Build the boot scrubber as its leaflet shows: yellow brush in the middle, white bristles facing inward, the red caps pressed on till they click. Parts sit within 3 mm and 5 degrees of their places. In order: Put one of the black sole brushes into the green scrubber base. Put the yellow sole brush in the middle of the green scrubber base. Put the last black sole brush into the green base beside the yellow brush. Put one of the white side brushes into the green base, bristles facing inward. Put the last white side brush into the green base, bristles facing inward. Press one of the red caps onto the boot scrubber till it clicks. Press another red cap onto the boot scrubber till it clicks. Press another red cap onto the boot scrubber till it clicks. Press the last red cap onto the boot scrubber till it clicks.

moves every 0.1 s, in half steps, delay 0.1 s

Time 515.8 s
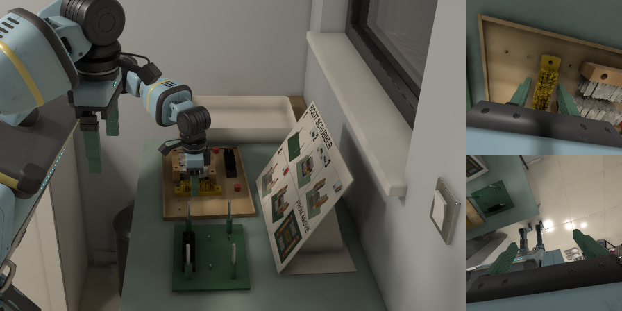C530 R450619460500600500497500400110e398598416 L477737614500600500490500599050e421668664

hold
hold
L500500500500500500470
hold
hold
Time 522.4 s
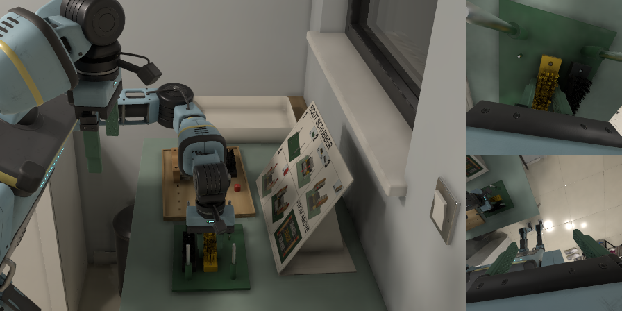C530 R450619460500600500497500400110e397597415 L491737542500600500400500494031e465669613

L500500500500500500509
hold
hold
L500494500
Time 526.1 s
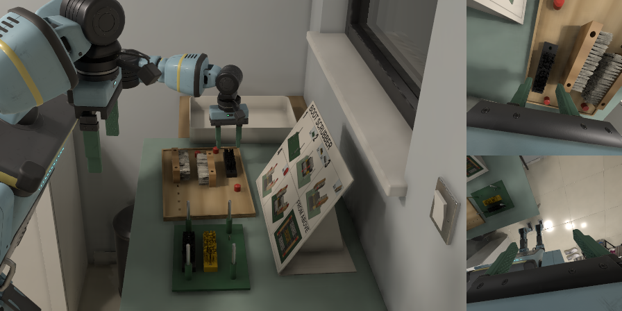C530 R450619460500600500497500400110e397597415 L501723655500600500401500486042e424664662

L507534487500510500500
L506544491500508500500
L503548494
L501542499
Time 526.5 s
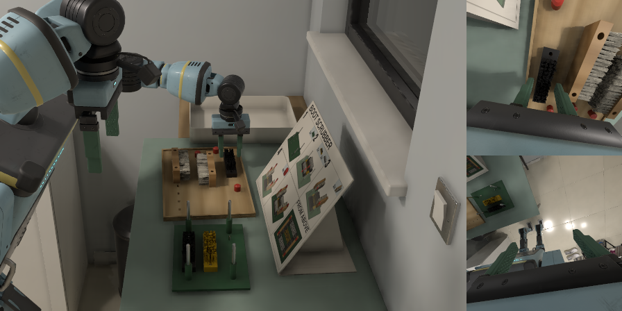C530 R450619460500600500497500400110e397597415 L502732653500600500400500491042e426667661

L500532500
L500524500
L500514500
hold
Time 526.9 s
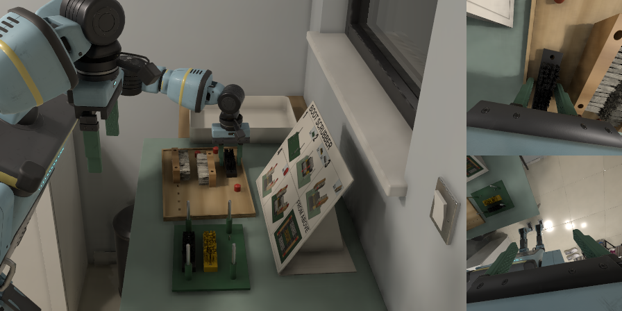C530 R450619460500600500497500400110e397597415 L502737653500600500400500491042e427668661

hold
L500500500500500500478
hold
hold
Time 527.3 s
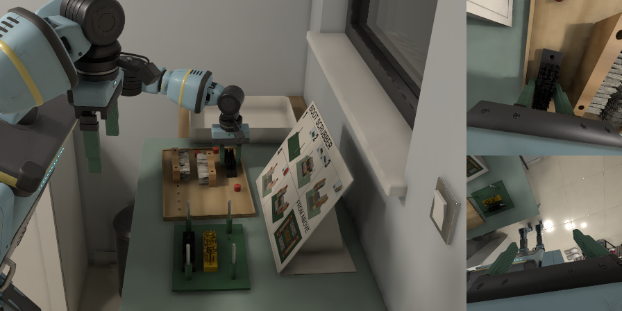C530 R450619460500600500497500400110e397597415 L502737653500600500400500491032e427668661

hold
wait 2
L500478500
L500454500e497480503
L500426497e493472504
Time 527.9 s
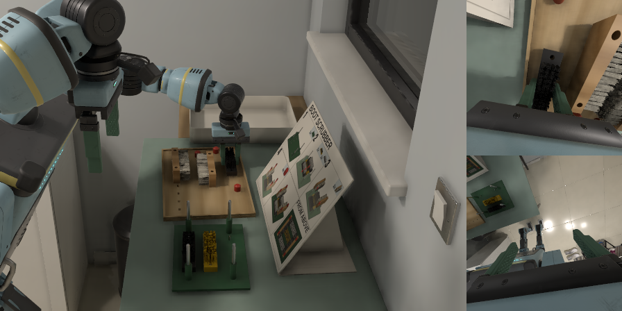C530 R450619460500600500497500400110e397597415 L502733653500600500400500491031e426667661

L500406489e494470503
L500402469
L501410445
L501436419
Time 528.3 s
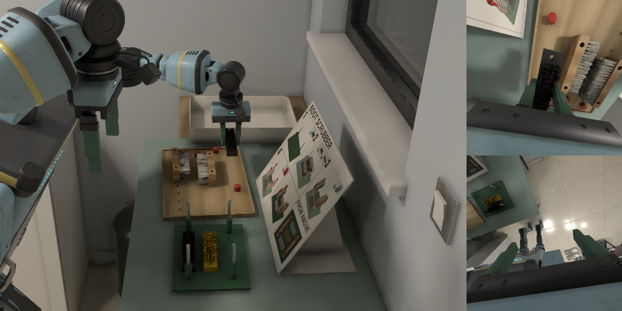C530 R450618460500600500497500400110e397597416 L502715648501600500400501491031e426662661

L501458402
L502478393e532484479
L504488388
L502494387499502501500
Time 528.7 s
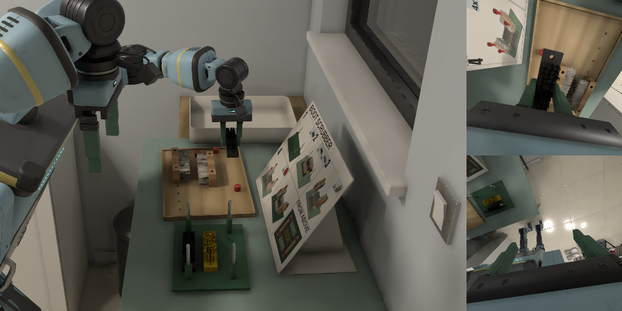C530 R450618460500600500497500400110e397597415 L503707624500600500400501491031e433658656

L501498388
L502496390
L502496390e546488456
Re500502500 L501498388500502500500
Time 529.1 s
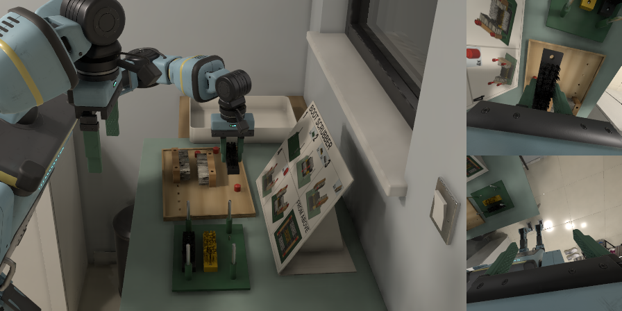C530 R450618460500600500497500400110e397596415 L503706600500600500400500492031e443657648

L502498387
L501502388e552494436
L504496388e548486432
L504502388e548492426
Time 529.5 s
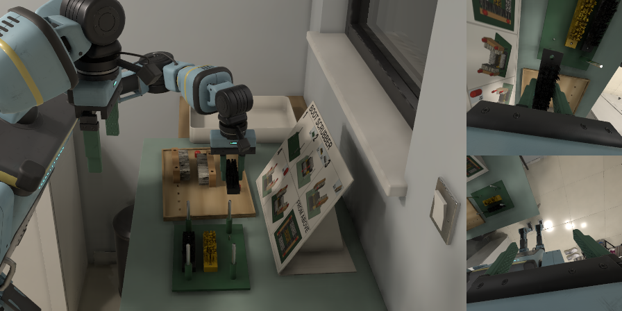C530 R450618460500600500497500400110e397596415 L504706576500600500400500493031e454655634

L502506390e545500423
L501500391e541496419
L501500397499502499500
L501508419
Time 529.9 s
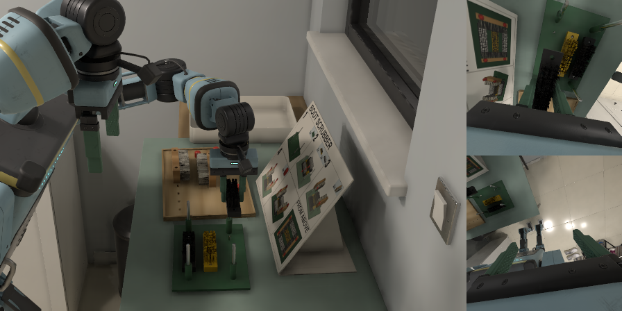C530 R450619460500600500497500400110e397597415 L504707552500600500400500493031e463655617

L501512448
L501510473
hold
L500502500
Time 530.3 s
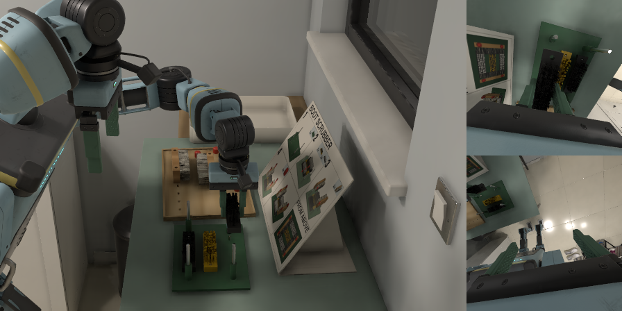C530 R450619460500600500497500400110e397597415 L504709545500600500400500493031e465656611

hold
hold
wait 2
L500518500
L499538501
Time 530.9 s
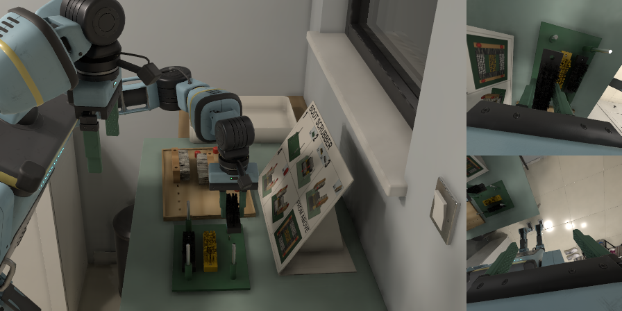C530 R450619460500600500497500400110e397597415 L504709545500600500400500494031e465657612

L500562503
L501574501e500532503
L500580500e501534499
L500574500e501534496
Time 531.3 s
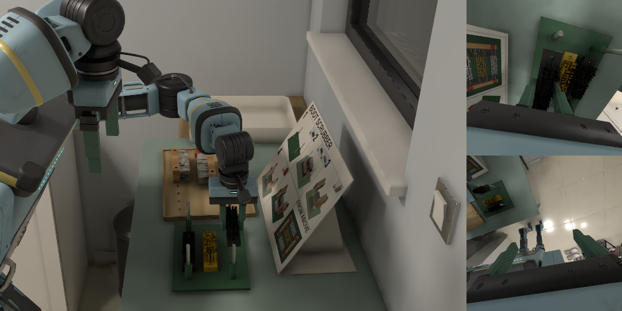C530 R450619460500600500497500400110e397597415 L504723545500600500400500494031e465664612

L500558500
L500536500
L499524501
L500518500
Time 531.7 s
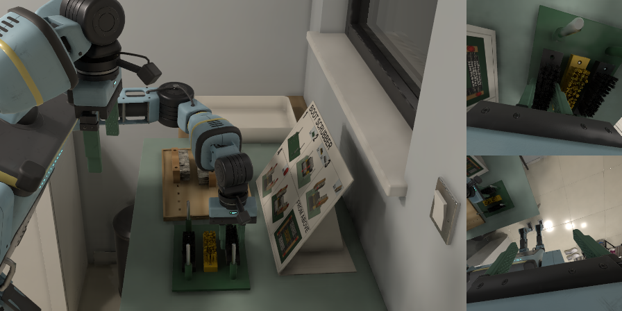C530 R450619460500600500497500400110e397597415 L504734545500600500400500494031e465669611

L501516499
L500516500
L500510500
hold
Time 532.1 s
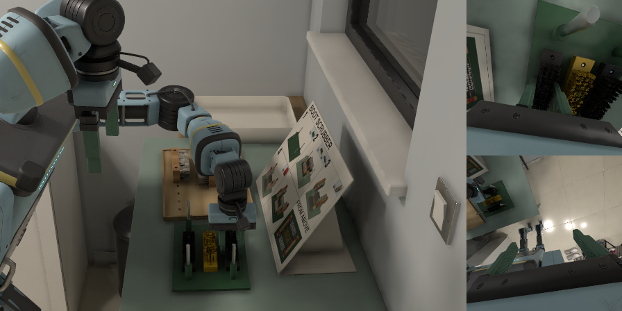C530 R450619460500600500497500400110e397597415 L504737545500600500400500494031e465670611

L500506500
hold
hold
L500500500
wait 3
L500500500500500500514
L500500500500500500509
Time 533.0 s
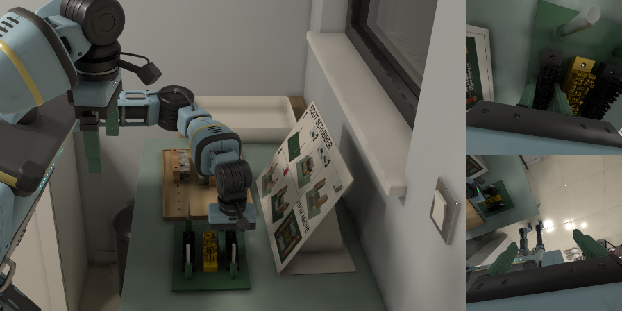C530 R450619460500600500497500400110e397597415 L504737545500600500400500494031e465670611

hold
hold
hold
hold
L500494500
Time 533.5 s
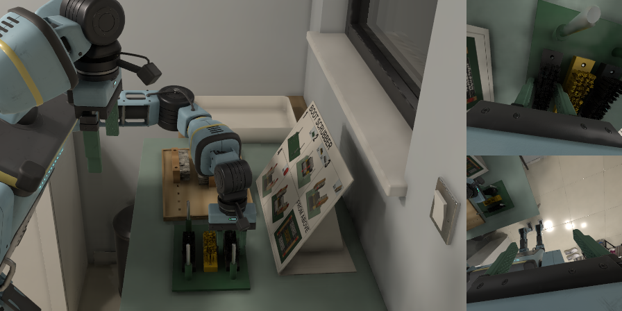C530 R450619460500600500497500400110e397597415 L504737545500600500400500494040e465670611

L500480500
L501456501
L500430503
L499410510
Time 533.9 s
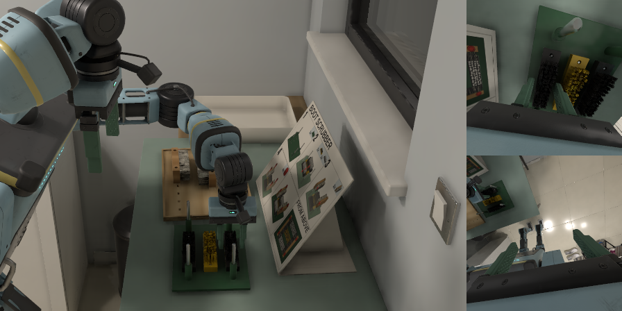C530 R450619460500600500497500400110e397597415 L504728546500600500400500494040e465666612

L493404524e490446527
L489412545500500500519
L483432571
L481458591
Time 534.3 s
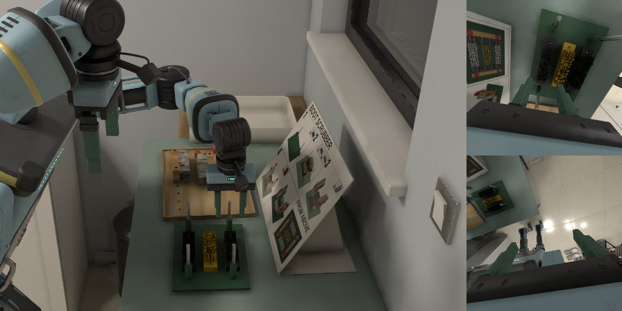C530 R450619460500600500497500400110e397597415 L502709555501600500400501494059e462657621

L481480602500498503500
L481494605
L479502603501498501500e445502581
L478506602e442502575
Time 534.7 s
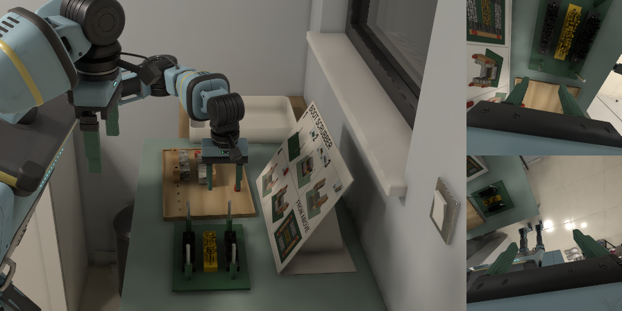C530 R450619460500600500497500400110e397597415 L498707577500600500400500493059e452657639

L479510603e438508571
L479514603500498500500e434508567
L479516603
L478522605
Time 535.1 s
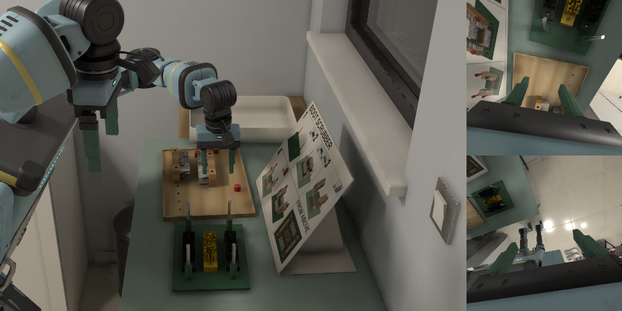C530 R450619460500600500497500400110e397597415 L493710599500600500400500492059e438658653

L481522602
L479524601501498501500
L479526601
L479528601500498500500
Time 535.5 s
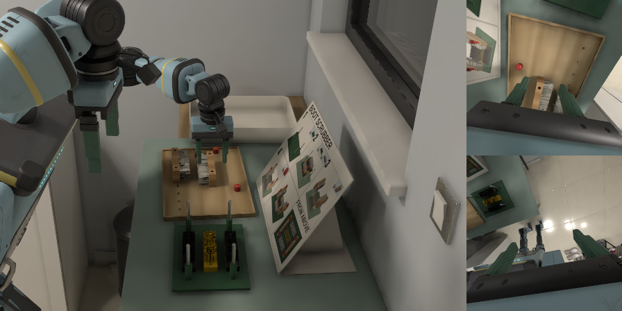C530 R450619460500600500497500400110e397597415 L488715621500600500400500491059e424662663

L481528596
L483524585
L486518565
L492512542
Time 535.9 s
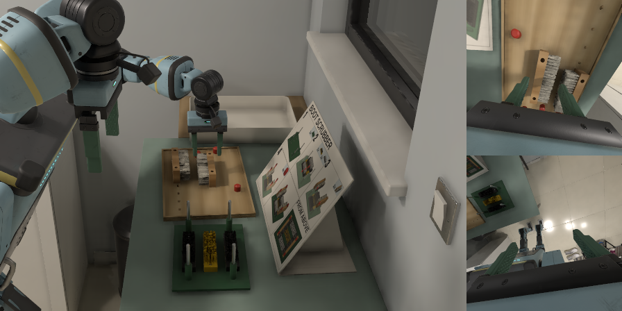C530 R450619460500600500497500400110e397597415 L485720638500600500400500490059e415663667

L496506521
hold
hold
hold
hold
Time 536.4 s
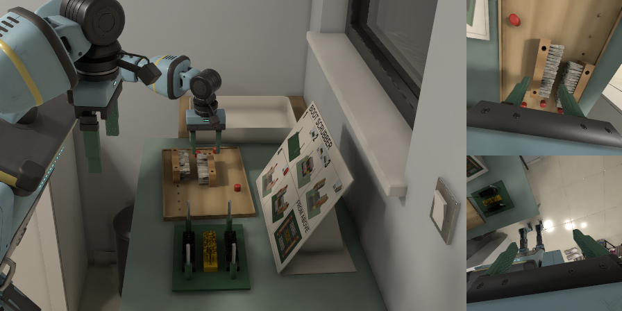C530 R450619460500600500497500400110e397597415 L484721642500600500400500490059e412664668

L501512493500498500500
L501526487
L503538486
L501542490e508504497
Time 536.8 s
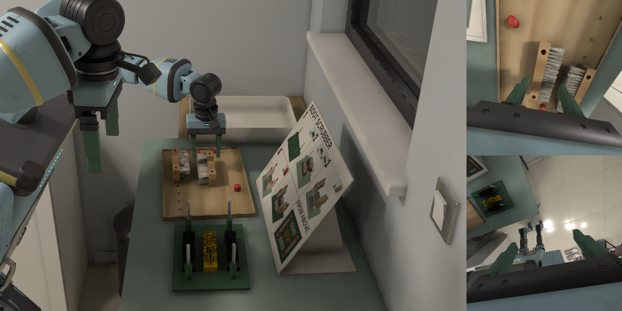C530 R450619460500600500497500400110e397597415 L485725640500600500401500489059e413665667

L501544493e504502499
L500538497e504504499
L500532500e504504499
L500522500
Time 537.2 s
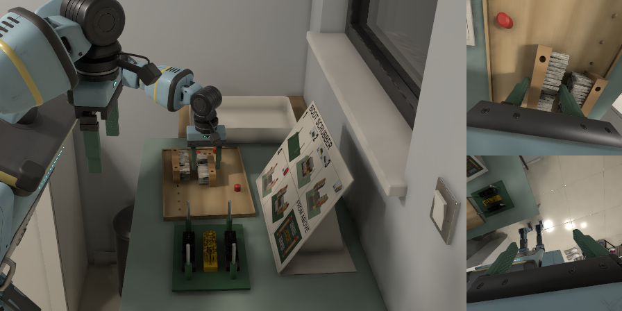C530 R450619460500600500497500400110e397597415 L484734639500600500401500489059e414666667

L500510500
L500506500
L500502500
hold
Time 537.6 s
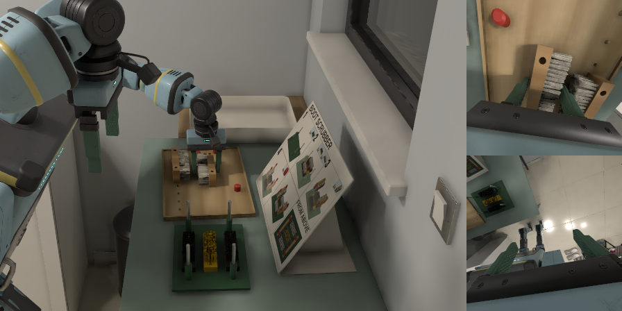C530 R450619460500600500497500400110e397597415 L485736639500600500401500489059e414666667

L500500500500500500479
hold
hold
hold
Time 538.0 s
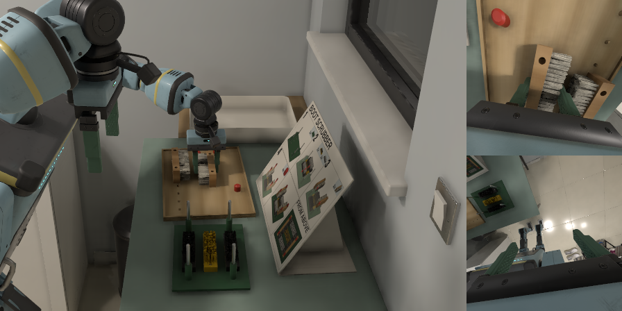C530 R450619460500600500497500400110e397597415 L485736639500600500401500489050e414666667

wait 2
L500480500
L500456500
L499428499
L500408494500498500500
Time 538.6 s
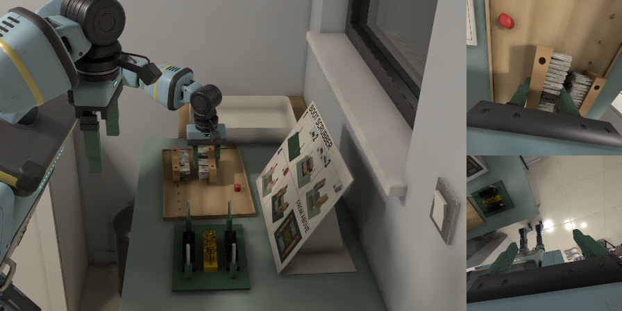C530 R450619460500600500497500400110e397597415 L485727639500600500401500489050e413664667

L501398482500490500500
L501402467501482501500
L503424452501472501500
L505452441500466500500
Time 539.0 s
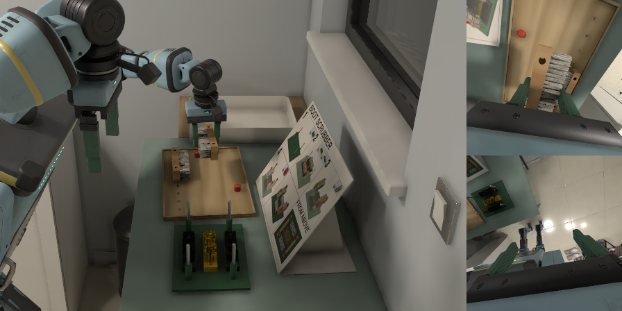C530 R450619460500600500497500400110e397597415 L485709634500600500402500480050e415662667

L505474435500464500500e534486486
L505488435500462500500e531488486
L504494434500462500500e532490484
L504496434499462501500e534492483
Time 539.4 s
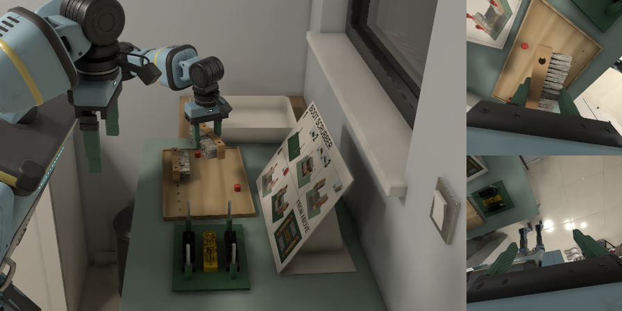C530 R450619460500600500497500400110e397597415 L486704621500600501411501454050e422659663

L505494435497464500500
L505496435500464500500
L504496436500462500500
L504498436500462500500
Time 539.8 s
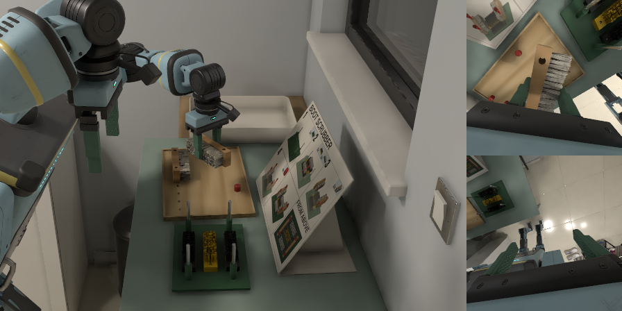C530 R450619460500600500497500400110e397597415 L487703605500600501430500429050e432657657

L504498436499464499500
L505498435499464499500e538490470
L505498435500462500500e539488466
L505500435500462500500e541488462
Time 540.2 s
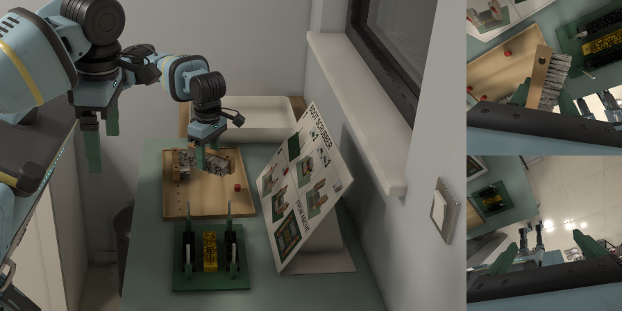C530 R450619460500600500497500400110e397597415 L488703593500600500449500414050e438656653

L505500435500462500500
L504502436499462501500
L504500436497464500500
L504500436499464499500
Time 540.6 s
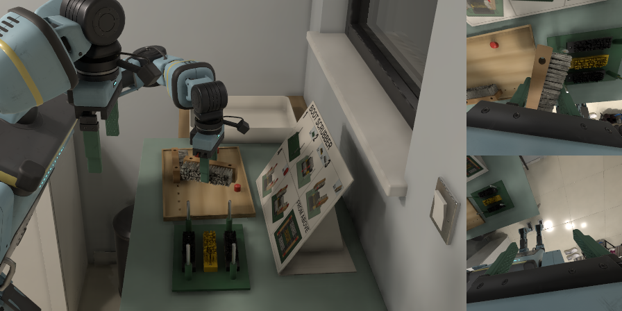C530 R450619460500600500497500400110e397597415 L489703577500600500478500402050e449654642

L504502436500464500500
L505502441500466500500
L504508453500474500500e522492466
L501512470500482500500
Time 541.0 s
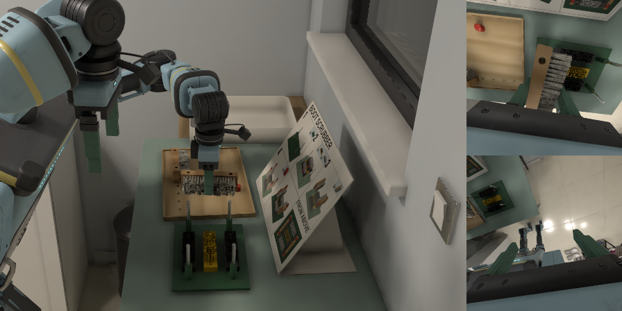C530 R451619460500600500496500400110e397597415 L490704564500600500502500400050e455653633

L500508486
L501502496499496499500
hold
L500500500
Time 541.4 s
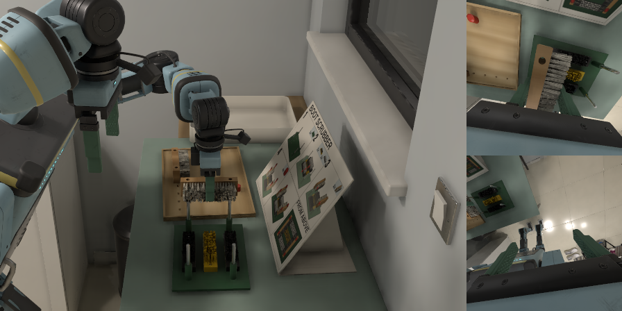C530 R450619460500600500497500400110e397597415 L490705563500600500507500400050e456653632

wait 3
L499508501
L499516501501500501500
L499516501
L500514500
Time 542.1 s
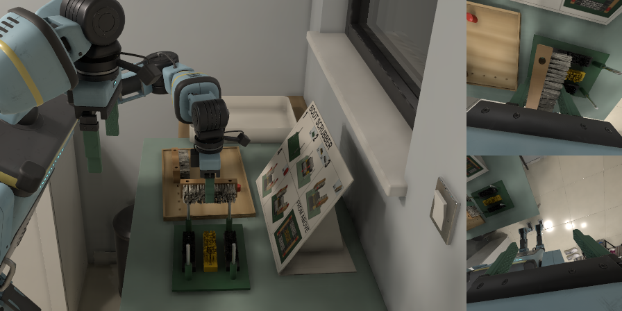C530 R450619460500600500497500400110e397597415 L490707563500600500507500400050e456654632

L500512500
L501512501
L501512501
L500512500
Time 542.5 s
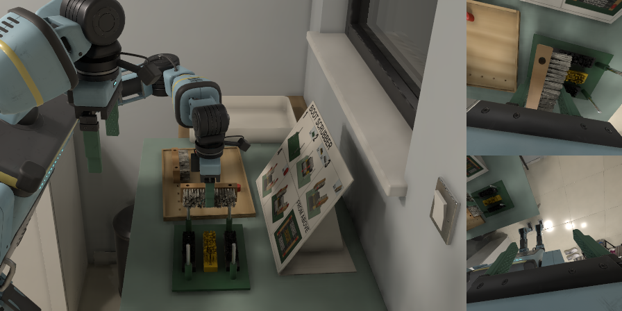C530 R450619460500600500497500400110e397597415 L490710563500600501507501400050e456656632

hold
hold
hold
L500518500
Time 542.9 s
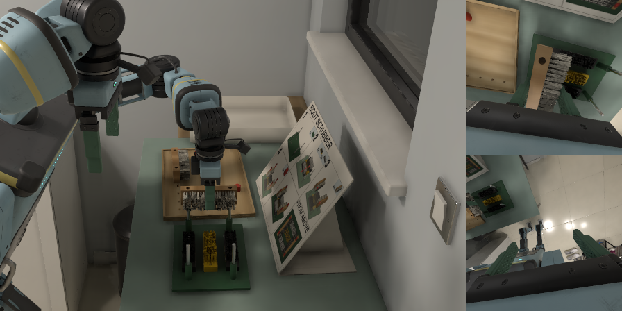C530 R450619460500600500497500400110e397597415 L490712563500600501507501400050e456656632

L500538500
L500548500
L500548500
L500538500
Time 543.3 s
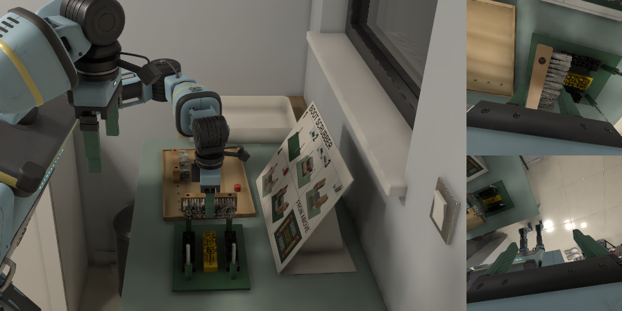C530 R450619460500600500497500400110e397597415 L490718563499600501507501400050e457660632

L500526500
L500512500
L500504500
hold
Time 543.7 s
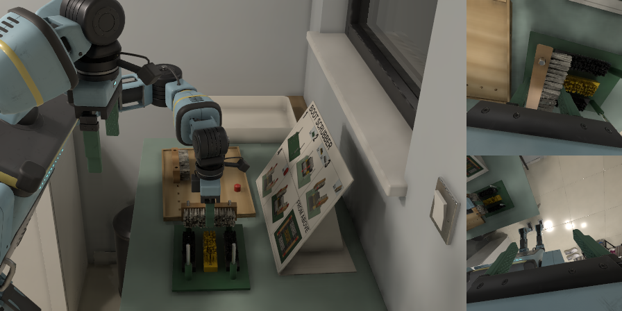C530 R450619460500600500497500400110e397597415 L490724563500600501507501400050e457663632

hold
L500504500500500500515
L500504500500500500514
hold
hold
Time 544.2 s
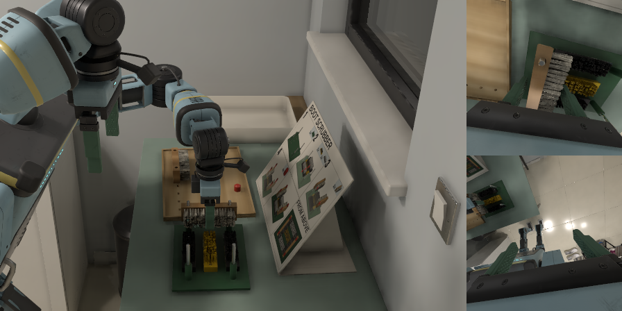C530 R450619460500600500497500400110e397597415 L490725563499600501507501400064e457663632

L500488500e499486501
L500468500
L499442504500502500500
L496418510500504500500
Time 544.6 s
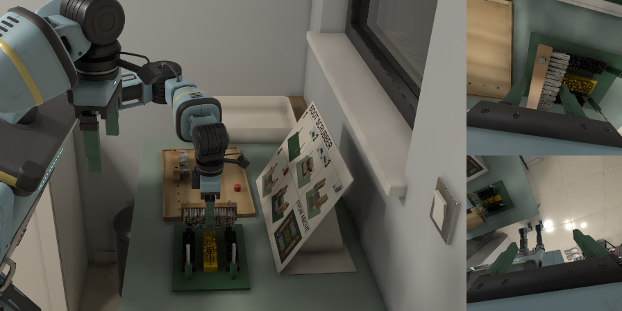C530 R450619460500600500497500400110e397597415 L490718563500600501506501400064e456659632

L490420527500514500505
L483450551500528500500
L479478569500536500500
L479494575500538500500e454496555
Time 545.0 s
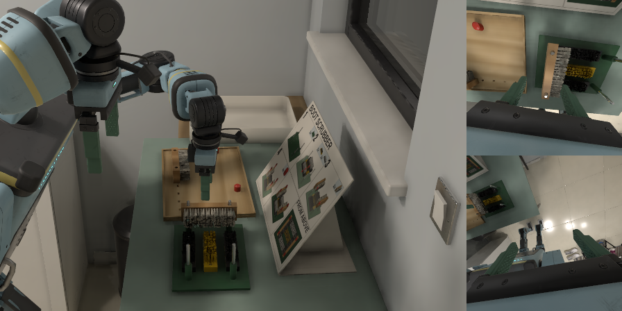C530 R450619460500600500497500400110e397597415 L487706573500600500489500401069e450655640

L479500575501538501500
L478502574501538501500
L478506574500538500500
L479506572500538500500
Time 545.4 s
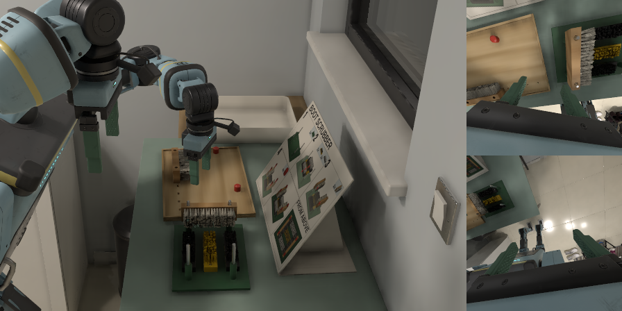C530 R450619460500600500497500400110e397597415 L482707589500600500461500408069e439656652

L478506574500538500500
L478508574500538500500
L478512574501538501500
L479514572501538501500
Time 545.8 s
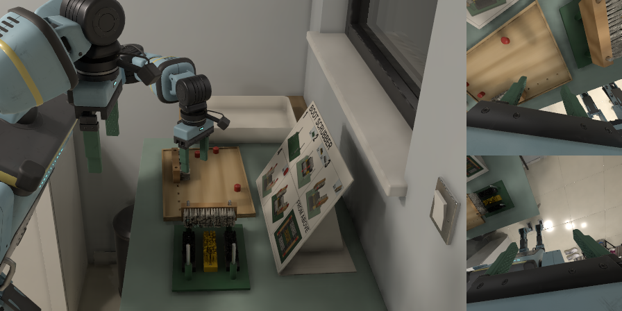C530 R450619460500600500497500400110e397597415 L477708605500600500437500423069e426659661

L479516572500538500500
L479518575500538500500
L478520574500538500500
L478520574500538500500
